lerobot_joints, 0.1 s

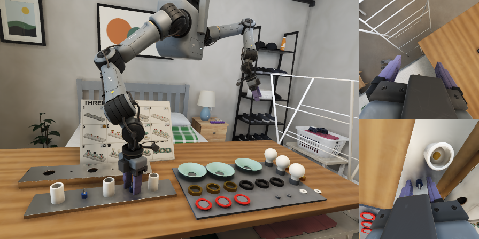R joints -41 39 32 78 -61 -31 144, 114 -615 27, 0 1 -100, -96 27 0, 39. L joints -60 137 28 130 -43 -36 157, 439 298 287, 48 12 -87, -4 -99 -16, 91. Torso joints 732. Base. Camera 486 -1129 446, -37 89 -26, 91 40 8
{"right_j1.pos": -40.8, "right_j2.pos": 39.3, "right_j3.pos": 32.0, "right_j4.pos": 78.1, "right_j5.pos": -61.4, "right_j6.pos": -30.6, "right_j7.pos": 144.1, "right_grip.pos": 41, "left_j1.pos": -60.4, "left_j2.pos": 136.9, "left_j3.pos": 28.0, "left_j4.pos": 129.9, "left_j5.pos": -43.2, "left_j6.pos": -36.0, "left_j7.pos": 156.7, "left_grip.pos": 97, "t1.pos": 731.6, "forward.pos": 0.0, "left.pos": 0.0, "turn_left.pos": 0.0}

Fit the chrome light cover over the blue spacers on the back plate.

{"right_j1.pos": -40.8, "right_j2.pos": 39.3, "right_j3.pos": 32.0, "right_j4.pos": 78.1, "right_j5.pos": -61.4, "right_j6.pos": -30.6, "right_j7.pos": 144.1, "right_grip.pos": 49, "left_j1.pos": -60.4, "left_j2.pos": 136.9, "left_j3.pos": 28.0, "left_j4.pos": 129.9, "left_j5.pos": -43.2, "left_j6.pos": -36.0, "left_j7.pos": 156.7, "left_grip.pos": 97, "t1.pos": 731.6, "forward.pos": -0.2, "left.pos": -0.1, "turn_left.pos": 0.0}
